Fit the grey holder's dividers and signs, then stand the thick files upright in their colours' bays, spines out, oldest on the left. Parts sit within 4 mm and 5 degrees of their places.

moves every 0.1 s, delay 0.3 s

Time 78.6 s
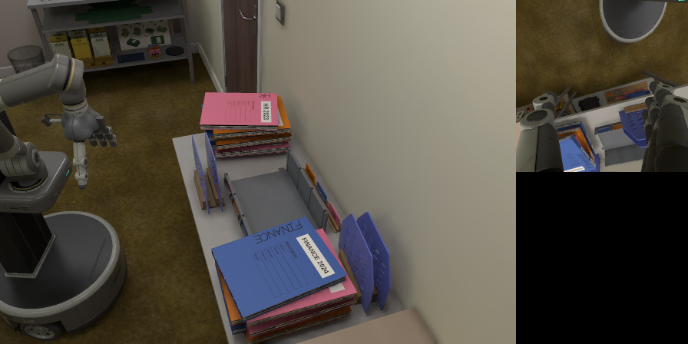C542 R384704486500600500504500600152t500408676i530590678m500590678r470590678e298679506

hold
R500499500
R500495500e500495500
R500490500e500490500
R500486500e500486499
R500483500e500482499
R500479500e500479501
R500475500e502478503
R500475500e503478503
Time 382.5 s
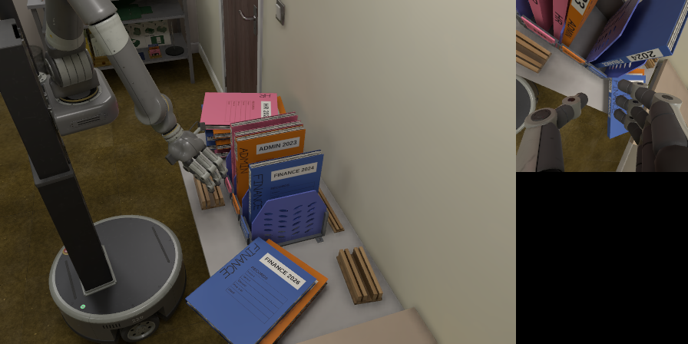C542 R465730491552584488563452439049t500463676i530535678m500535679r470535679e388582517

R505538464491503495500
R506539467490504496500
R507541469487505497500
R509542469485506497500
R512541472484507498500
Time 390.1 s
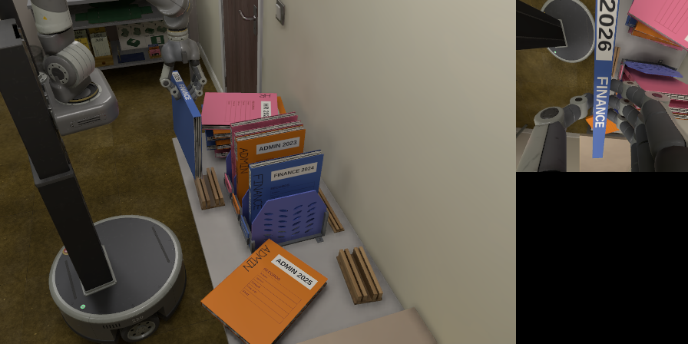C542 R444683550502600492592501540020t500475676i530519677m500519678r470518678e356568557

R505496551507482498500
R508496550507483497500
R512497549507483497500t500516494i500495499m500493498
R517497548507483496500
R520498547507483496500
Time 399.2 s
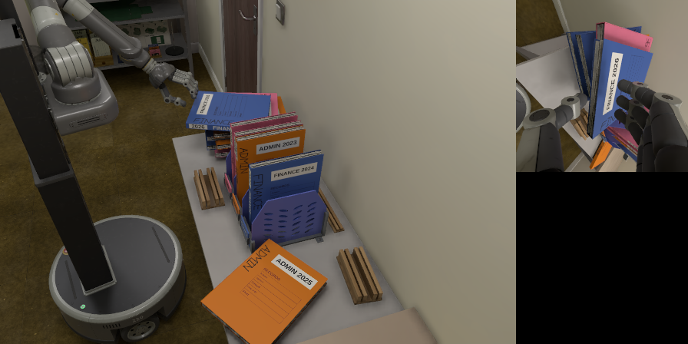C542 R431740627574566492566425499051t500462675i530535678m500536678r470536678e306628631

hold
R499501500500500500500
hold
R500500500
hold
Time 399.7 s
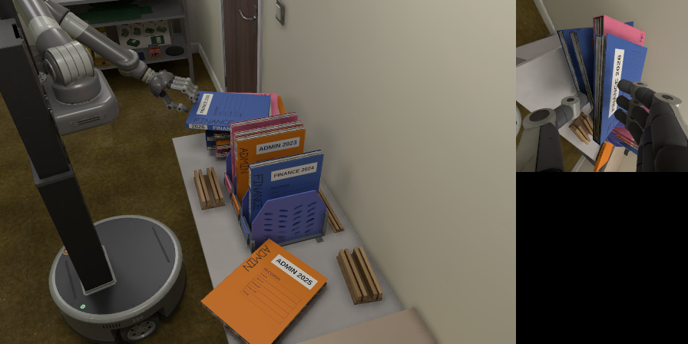C542 R432745626580559492559419494051t500462675i530535678m500536678r470536678e298643631

hold
R506504499
R511509498
R514508498
R514505498
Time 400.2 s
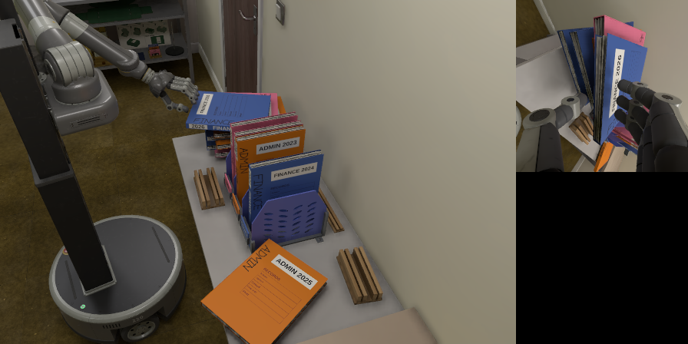C542 R432745626580559492558419494051t500462675i530535678m500536678r470536678e298644631

R513502498
R511500499
R507500499
hold
hold
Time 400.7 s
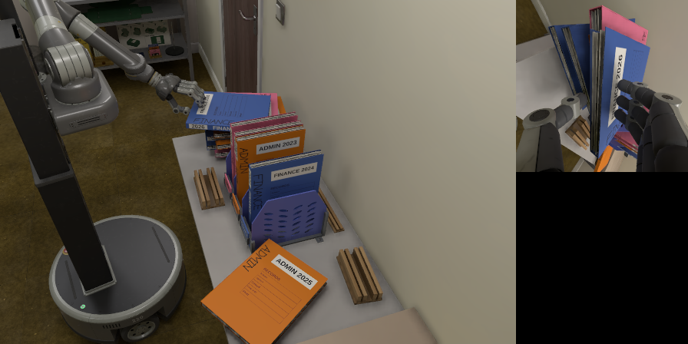C542 R439748625581559492558419494051t500462675i530535678m500536678r470536678e307645637

hold
Rt500508501i500492500m500491500r500491500
Rt500511501i500488500m500488500r500487500
Rt500511500i500488500m500488500r500487500
Rt500501500i500497500m500497500r500497500
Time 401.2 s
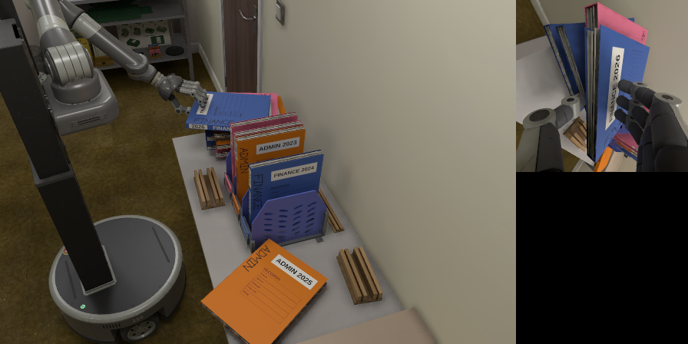C542 R440748625580559492559419494050t500462675i530535678m500536678r470536678e309645639

Rt500505498i500501499m500501499r500500499
Rt500511496i500498498m500498498r500497497
Rt500516495i500495498m500495498r500494498
R500499500r500494498
Rt500515496i500494499m500494499r500493499
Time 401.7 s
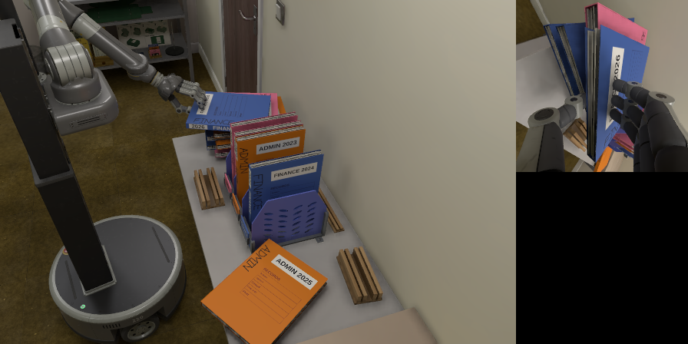C542 R440748625581559492558419494036t500467676i530527678m500527678r470527678e309645639

hold
Rr500493498
Ri500494498
Rm500494498
hold
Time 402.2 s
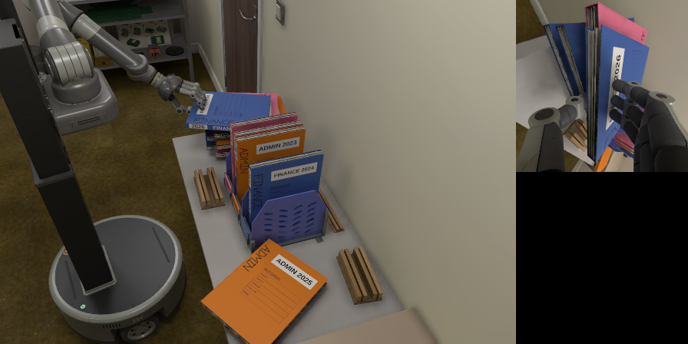C542 R440748625581558492558419494034t500469676i530526678m500526678r470526678e308646638

hold
R500498500
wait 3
R500485500500500503500
R501470500501500505500
R503459499501500507500
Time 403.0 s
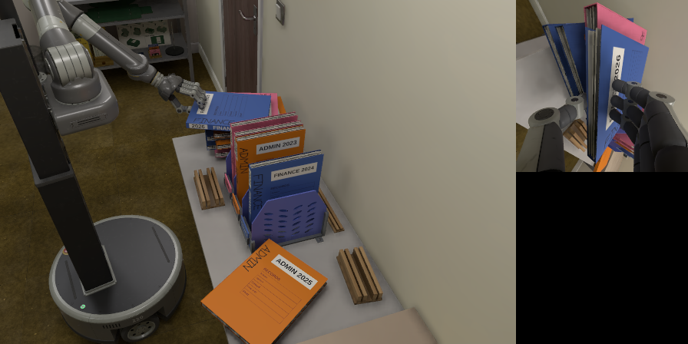C542 R441748625581558492558419494033t500469676i530525678m500525678r470526678e308646638

R504451499501500508500
R506447499501500508500t500513496i500493498m500493498r500493498
R508446498501500508500r500493499
R510446498501500508500i500494499m500494499
R512447499501500508500t500512496r500494499e519452459
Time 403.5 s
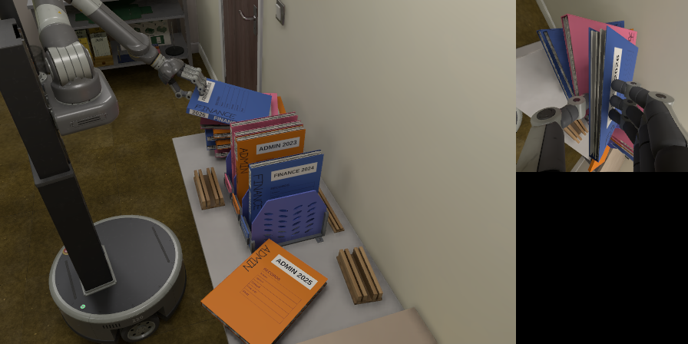C542 R442729625574567493566425493027t500473675i530523677m500523677r470524677e316620633

R515447499500501508500t500513496i500495499m500495499e521457459
R518447499500501508500m500495499r500494498e522463460
R521447499501500508500i500495499m500495499e526470461
R524449498501500509500t500512496m500494498r500494498
R528454497501500511500i500494498r500493498
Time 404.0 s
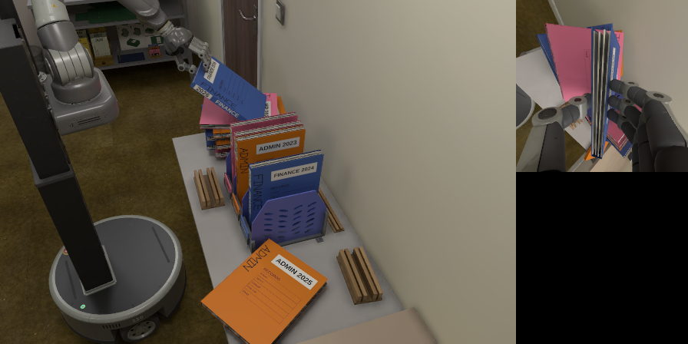C542 R450700624562578494577437492022t500475675i530520677m500520677r470521678e329589611

R531458497501501512500t500512496m500494498e541485479
R526459494502503512500e533492486
R516458490503505511500i500495499e524495488
R509458479503509510500e517495486
R508460466503512508500m500492497r500491497e513494485
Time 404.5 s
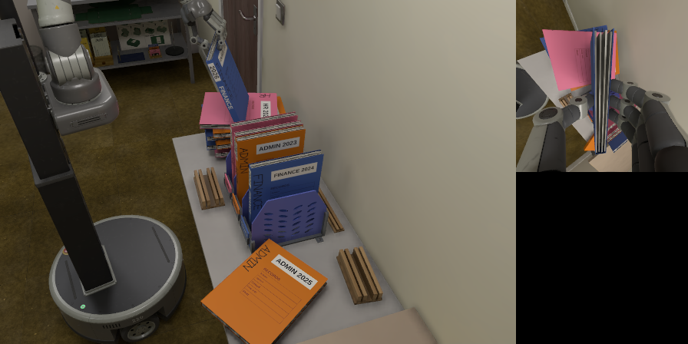C542 R464676622544590495589456490021t500476675i530519677m500520677r470520678e348575592

R509464458503513506500e510495485
R508466456502513506500e509496486
R506468456502513505500
R506469457501513504500t500515495i500494498r500494498
R506469456501512504500
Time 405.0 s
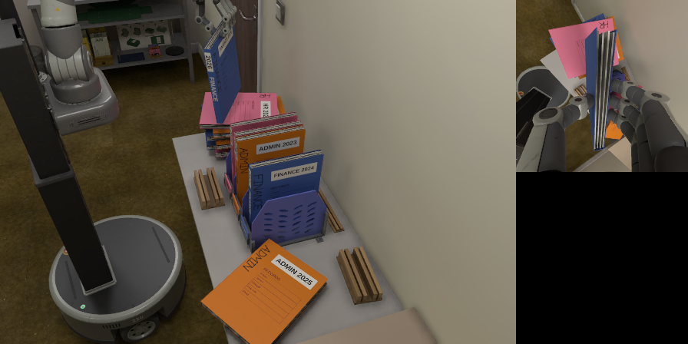C542 R470656606526596495592474470021t500475675i530519678m500519677r470519678e357572584

R506470455501512503500
R506471454500513502500
R506473453500513502500
R506475454500512501500
R506477453500512500500
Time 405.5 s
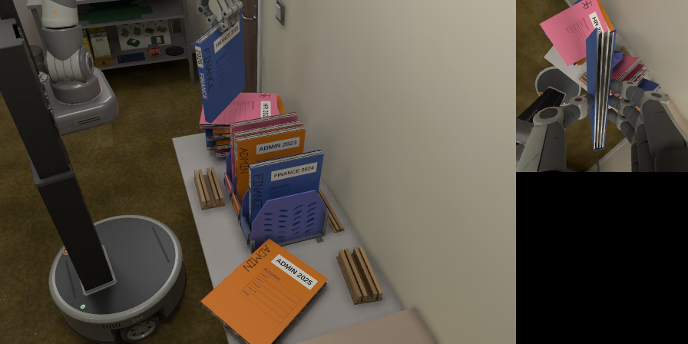C542 R473641581517598493584482448021t500475676i530519678m500519677r470519678e363570577

R506480451500512500500
R506484449500512500500
R507488449500512499500
R507490448500512498500
R507492448500511498500
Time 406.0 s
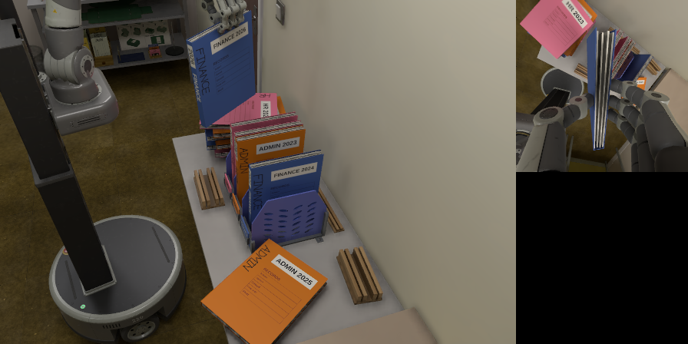C542 R477630554513599490569484430021t500475676i530519678m500519677r470519678e370571576

R508494449500511498500
R508496448500510498500
R508496448501509498500
R507496447501510497500
R507497447501509497500e532512485
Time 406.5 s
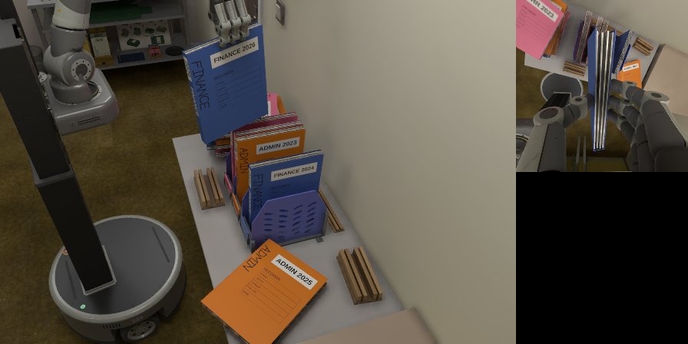C542 R482627525513598488552483416021t500475676i530519678m500519677r470519678e383574575

R507498449502508498500
R507499451502508498500
R505501457502507498500
R504503465502505498500
R503502475502504498500
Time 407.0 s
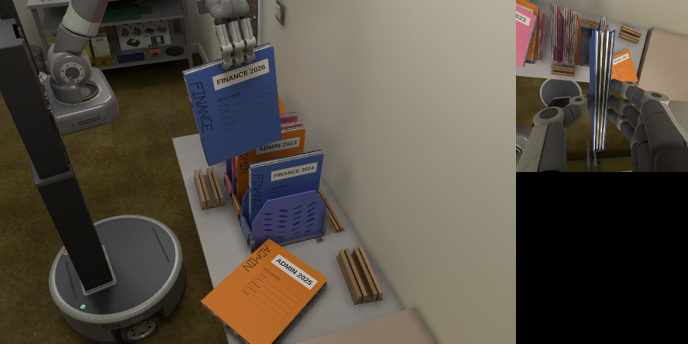C542 R487628496514599489537485408021t500475676i530519678m500519677r470519678e402581567

R501501483501503498500
R500499492
R498497498
hold
hold
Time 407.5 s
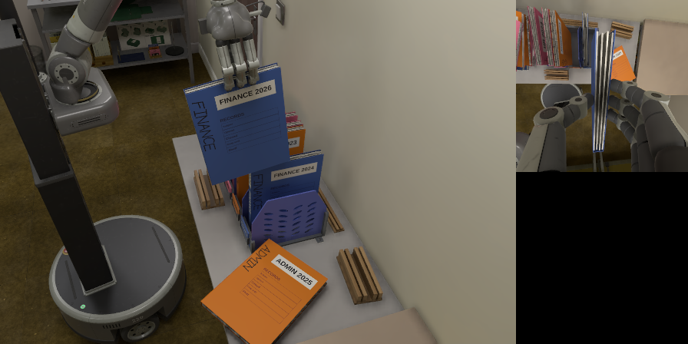C542 R490632480514599492529488405021t500475676i530519678m500519677r470519678e413587555

hold
Ri500493497
hold
hold
R498496501501500499500
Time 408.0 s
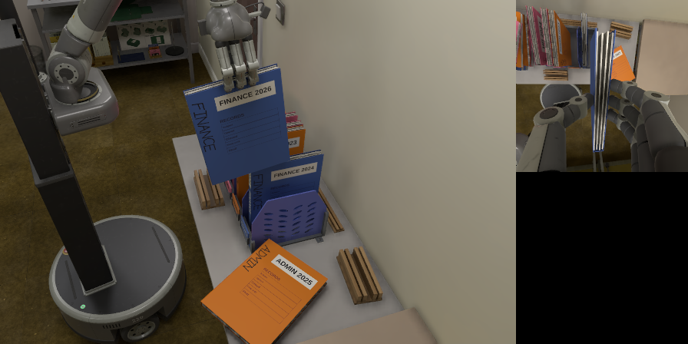C542 R490632480515599491529487405021t500475676i530519678m500519677r470519678e413587555

hold
hold
hold
R505507503500500500500t500518494i500492497m500492498r500493498
R511519505t500521492i500490496m500490497r500491497
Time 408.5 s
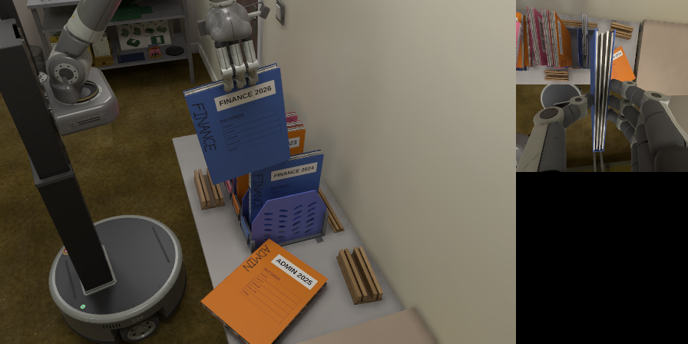C542 R490632480515598492529488405021t500475676i530519678m500519677r470519678e412586555

R516527507499500500500t500522491
R517529507499501500500i500489496m500490496r500490497
R516530506e515513509
R515530506499500500500e515514509
R515527506e512512507
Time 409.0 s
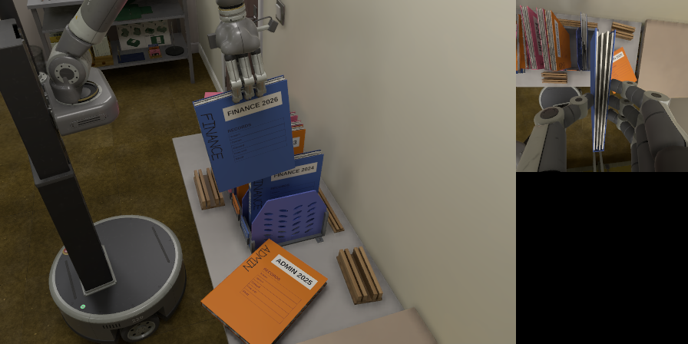C542 R496643482514599491529487405020t500475676i530518678m500519678r470519678e416589557

R515525506e511511505
R516530505e513513504
R519537506e516517503
R522541506e517520503
R523542506e518522501
